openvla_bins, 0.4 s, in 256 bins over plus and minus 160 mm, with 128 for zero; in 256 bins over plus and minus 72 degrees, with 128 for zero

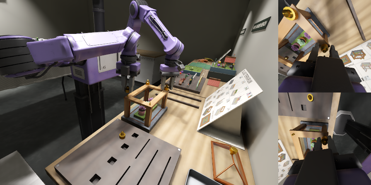R -53 -17 576, -6 90 43, -96 -18 23, 23. L 153 -30 689, -6 90 43, 99 -1 16, 38. Base. Camera 392, 7 -90 -43

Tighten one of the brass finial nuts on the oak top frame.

128 131 130 128 126 127 0 128 128 128 128 128 128 104 128 128 128
